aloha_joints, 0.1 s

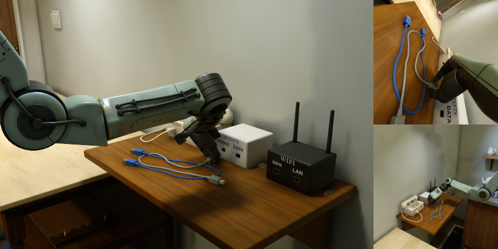R joints 21 21 74 44 -72 -103, 698 -81 22, 44 -8 -89, 36 93 9, 12, tips 19 34 148, 20 78 150, 8 52 87, -14 49 77. Torso joints 786. Camera -55 -674 424, 71 63 -32, 66 -75 -1
[0.359, 0.358, 1.297, 0.769, -1.259, -1.789, 0.10, 0.019, 0.034, 0.148, 0.020, 0.078, 0.150, 0.008, 0.052, 0.087, -0.014, 0.049, 0.077, 0.786]

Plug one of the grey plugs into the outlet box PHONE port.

[0.359, 0.360, 1.324, 0.759, -1.283, -1.752, 0.12, 0.020, 0.034, 0.148, 0.020, 0.079, 0.150, 0.007, 0.053, 0.088, -0.014, 0.049, 0.078, 0.786]
